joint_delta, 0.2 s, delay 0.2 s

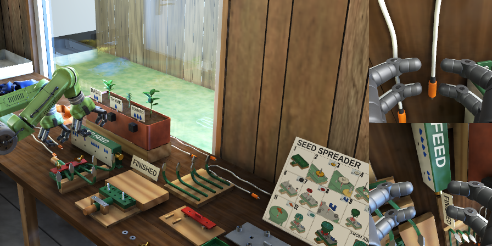R joints 4 -18 64 83 132 131 136, 539 -228 984, 42 -3 -91, 90 -12 42, 40, tips 18 -28 131, 18 28 131, -18 28 131, -18 -28 130. L joints -21 -5 48 62 136 122 -29, 517 41 832, 12 -1 -99, 99 -12 12, 22, tips 18 19 131, 18 -19 131, -18 -19 131, -18 19 131. Torso joints 714. Base. Camera -454 -1777 1798, 63 66 -40, 73 -68 2

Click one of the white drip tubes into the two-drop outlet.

R500500500500500500500501t500500500i500500500m500500500r500500500 L495506488498507487512499t500500500i500500500m500500500r500500500 B500500500
